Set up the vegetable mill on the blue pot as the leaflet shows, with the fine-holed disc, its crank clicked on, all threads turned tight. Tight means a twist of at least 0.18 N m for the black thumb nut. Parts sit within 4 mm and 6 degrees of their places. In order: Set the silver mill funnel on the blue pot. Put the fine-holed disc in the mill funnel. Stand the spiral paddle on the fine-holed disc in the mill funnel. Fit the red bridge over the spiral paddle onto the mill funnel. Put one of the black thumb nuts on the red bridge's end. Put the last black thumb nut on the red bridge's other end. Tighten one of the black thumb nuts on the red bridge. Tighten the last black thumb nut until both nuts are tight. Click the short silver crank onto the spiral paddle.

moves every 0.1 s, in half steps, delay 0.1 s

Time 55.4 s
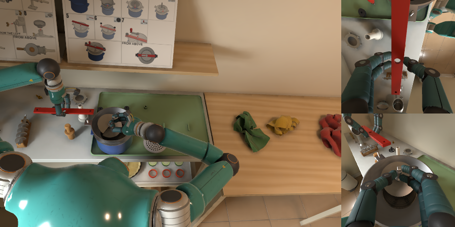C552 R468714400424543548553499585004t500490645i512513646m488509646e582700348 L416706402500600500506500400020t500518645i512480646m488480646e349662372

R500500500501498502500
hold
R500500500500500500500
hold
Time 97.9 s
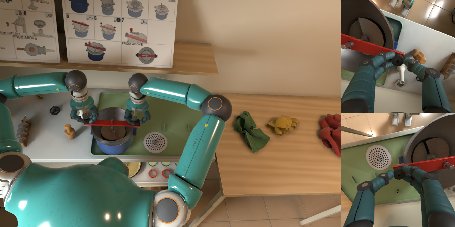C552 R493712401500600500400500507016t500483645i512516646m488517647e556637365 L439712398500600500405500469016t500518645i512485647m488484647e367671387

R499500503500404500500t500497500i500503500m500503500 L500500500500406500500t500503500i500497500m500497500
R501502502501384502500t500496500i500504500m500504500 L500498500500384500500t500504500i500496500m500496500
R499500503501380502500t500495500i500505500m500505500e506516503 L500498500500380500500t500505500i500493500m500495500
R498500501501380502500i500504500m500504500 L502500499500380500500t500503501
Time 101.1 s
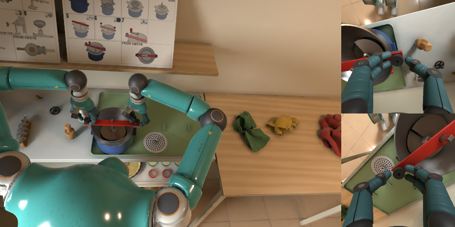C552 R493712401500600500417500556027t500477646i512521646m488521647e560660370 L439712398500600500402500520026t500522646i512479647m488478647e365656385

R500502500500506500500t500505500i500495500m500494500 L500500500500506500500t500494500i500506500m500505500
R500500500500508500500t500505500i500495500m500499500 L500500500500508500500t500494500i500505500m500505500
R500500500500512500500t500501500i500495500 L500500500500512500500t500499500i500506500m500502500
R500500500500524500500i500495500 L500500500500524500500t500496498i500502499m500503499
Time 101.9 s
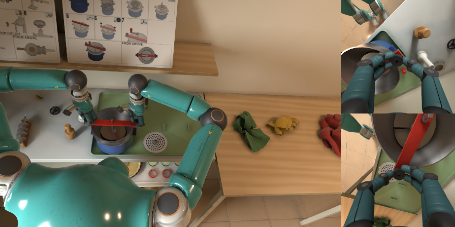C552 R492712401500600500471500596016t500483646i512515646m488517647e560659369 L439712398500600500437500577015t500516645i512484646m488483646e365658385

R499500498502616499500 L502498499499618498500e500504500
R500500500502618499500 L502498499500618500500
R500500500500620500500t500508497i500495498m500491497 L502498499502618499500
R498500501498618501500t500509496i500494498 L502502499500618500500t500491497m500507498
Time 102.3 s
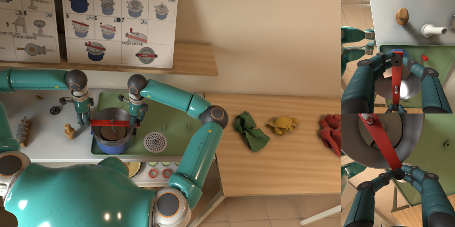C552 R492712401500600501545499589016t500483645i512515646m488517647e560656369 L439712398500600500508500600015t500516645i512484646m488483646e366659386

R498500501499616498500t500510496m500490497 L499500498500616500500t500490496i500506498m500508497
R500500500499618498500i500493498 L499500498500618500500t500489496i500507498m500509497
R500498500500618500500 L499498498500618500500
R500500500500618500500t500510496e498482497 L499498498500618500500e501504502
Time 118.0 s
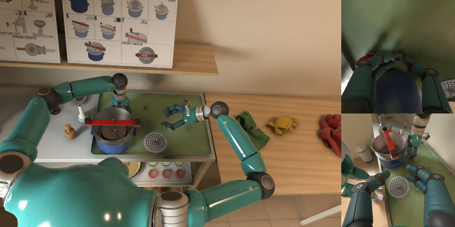C552 R524702400419556516519500598035t500474645i512526646m488526647e601682323 L469748431499600491600501500017t500518646i512482646m488486647e406685398

Li500501500m500500499
Lt500492498i500505499m500508498
Lt500484494i500511497m500514496
L503506501t500479490i500516494m500518493
L503490505m500518493
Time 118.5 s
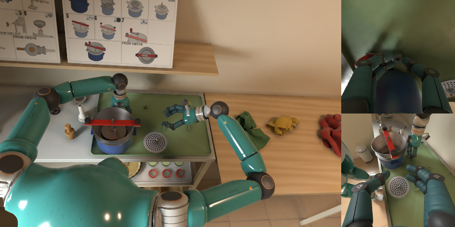C552 R524702400419556516519500598035t500474645i512526646m488526647e602682323 L469748431499600491600501500014t500516645i512484645m488487647e406685398

L507474512500504500500t500481491i500514495m500518492
L522474515504512502500t500486494i500512496m500514494
L540484510507520505500t500486494i500512496m500513494
L553490500511526507500
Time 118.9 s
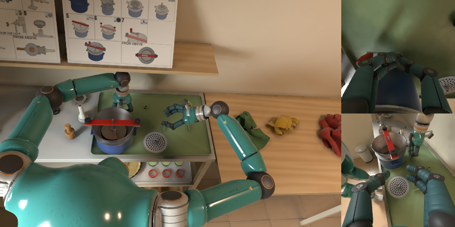C552 R524702400419556516519500598035t500474645i512526646m488526647e602682323 L473744434498600492600502494004t500511643i512487645m488492645e409683399

L554492490515530510500
L545484479515532510500
L535472473512534509500
L522452474508536507500
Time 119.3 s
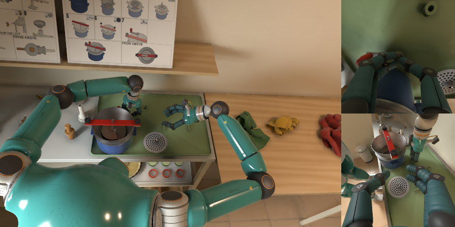C552 R524702400419556516519500598035t500474645i512526646m488526647e602682323 L483741431491599504596510472004t500511643i512487645m488493645e420680398

L511436475506536506500
L500422484500536504500
L491414489496536505500
L484414488493536504500
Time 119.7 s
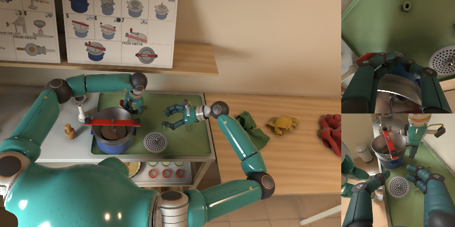C552 R524702400419556516519500598035t500474645i512526646m488526647e602682323 L484727427489599510584515448004t500511643i512487645m488493645e420672398

L478418485492536502500
L468430472489534501500
L458444459487534501500e451458498
L450456444486534499500e440458495
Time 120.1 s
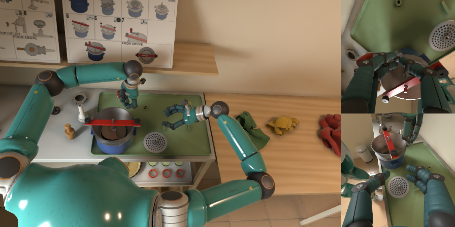C552 R524702400419556516519500598035t500474645i512526646m488526647e602682323 L479710421489599507567512427004t500511643i512487645m488493645e414662399

L445466432486534499500e432458490
L444478426487530498500e431470488
L451492429487522498500e439488491
L464500445490514499500
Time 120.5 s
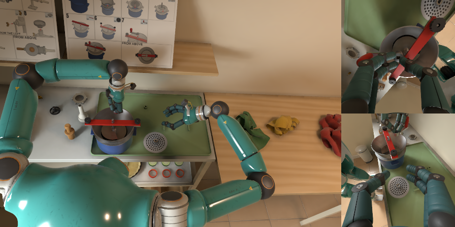C552 R524702400419556516519500598035t500474645i512526646m488526647e601682323 L467704407491600500548504412004t500511643i512487645m488493645e400654397

L477504463493508499500
L489504481
L495504491
L499502498498500501500
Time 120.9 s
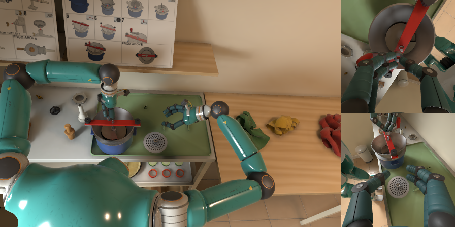C552 R524702400419556516519500598035t500474645i512526646m488526647e602682323 L462704400492600497543501410004t500511643i512487645m488493645e393654396

hold
hold
L507502501499500494500
L513502499499500487500
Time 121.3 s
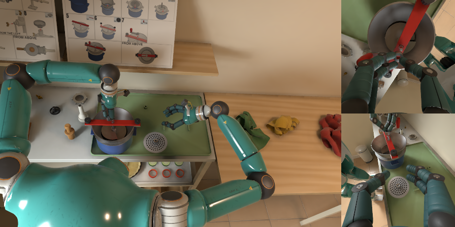C552 R524702400419556516519500598035t500474645i512526646m488526647e602682323 L463705400492600496543500409004t500511643i512487645m488493645e393654396

L511504499499500487500
L508506498
L504506500500500496500
L503504501
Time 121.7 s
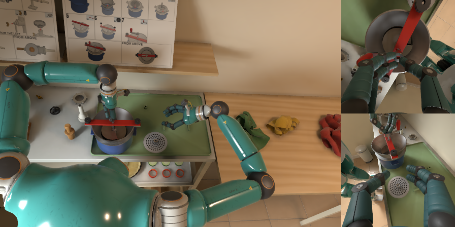C552 R524702400419556516519500598035t500474645i512526646m488526647e602682323 L465705399499600495542496409004t500511643i512487645m488493645e391656396

hold
R501500502
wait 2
L503500501
L503496501
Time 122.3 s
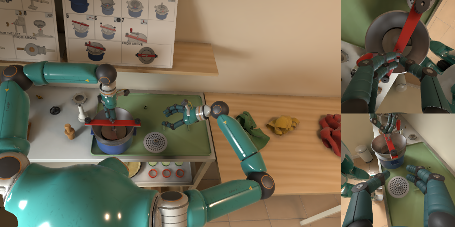C552 R524702400419556516519500598035t500474645i512526646m488526647e601682323 L465705399501600495542496410004t500511643i512487645m488493645e391656396

L503496501
L503496501
L503498501
L503500501
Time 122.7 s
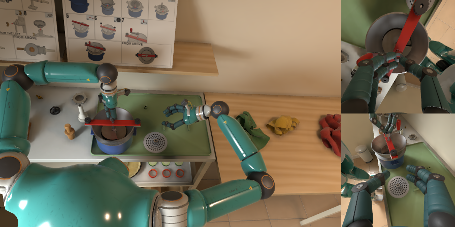C552 R524702400419556516519500598035t500474645i512526646m488526647e602682323 L466705400500600495542495409004t500511643i512487645m488493645e391656396

hold
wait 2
L498500501
L498502501
hold
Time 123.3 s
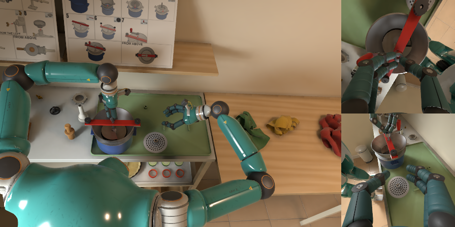C552 R524702400419556516519500598035t500474645i512526646m488526647e601682323 L466705400500600495542496409004t500511643i512487645m488493645e392656396

L500504500
L500504500
L500506500
L500506500
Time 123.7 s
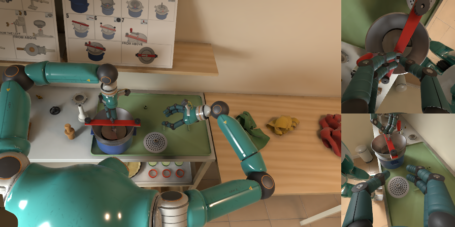C552 R524702400419556516519500598035t500474645i512526646m488526647e601682323 L466706400500600495542496409004t500511643i512487645m488493645e391656396

L500506500
L500504500
hold
hold
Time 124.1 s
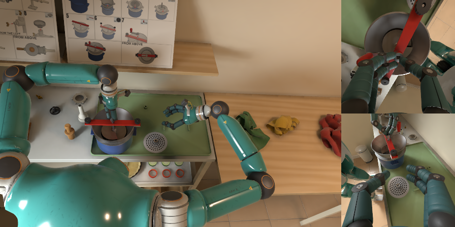C552 R524702400419556516519500598035t500474645i512526646m488526647e601682323 L466707400500600495542496409004t500511643i512487645m488493645e391657396

hold
L500504500
L500510500
L500512500
L500510500
L500510500
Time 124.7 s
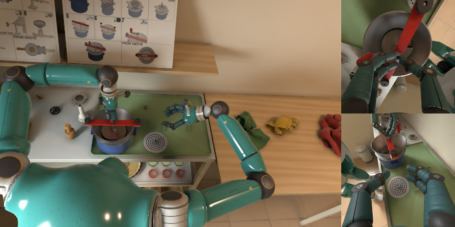C552 R524702400419556516519500598035t500474645i512526646m488526647e601682323 L466708400500600495542495409004t500511643i512487645m488493645e391658396

L500512500
L500516500
L500520500
L500524500
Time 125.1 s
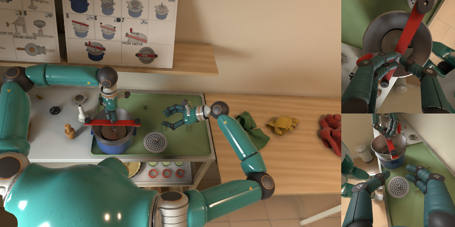C552 R524702400419556516519500598035t500474645i512526646m488526647e601682323 L466709400501600496542496409004t500511643i512487645m488493645e391658396

L500526500
hold
L498526501
hold
hold
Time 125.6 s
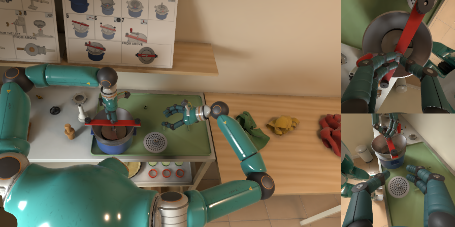C552 R524702400419556516519500598035t500474645i512526646m488526647e601682323 L466709400501600496542496409004t500511643i512488645m488493645e391659396

L500520500
L500512500
L500506500
L500502500500498500500
L500500500500484500500
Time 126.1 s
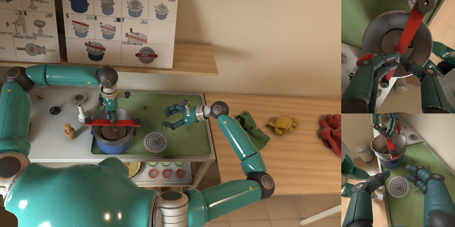C552 R524702400419556516519500598035t500474645i512526646m488526647e602683323 L466709400501600495542495410004t500511643i512488645m488493645e391659396

L499500498500466500500
L499500498500446500500
L499500498500432500500
L501500497500420500500e495482496
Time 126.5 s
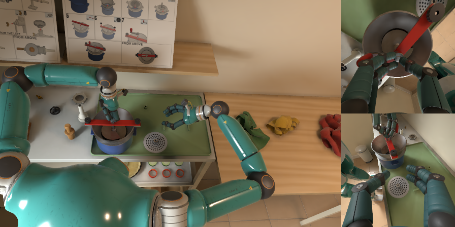C552 R524702400419556516519499598035t500474645i512526646m488526647e602682323 L466709400502600496567495426004t500511643i512487645m488493645e390658396

L502500496500414500500
L502500499498414501500
L502500499498424501500
L502500499500440500500
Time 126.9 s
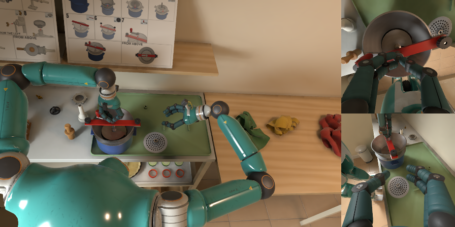C552 R524702400419556516519499598035t500474645i512526646m488526647e602682323 L466709399504600497598496479004t500511643i512487645m488493645e389655395

L502500499500456500500
L500500500500476500500
hold
hold
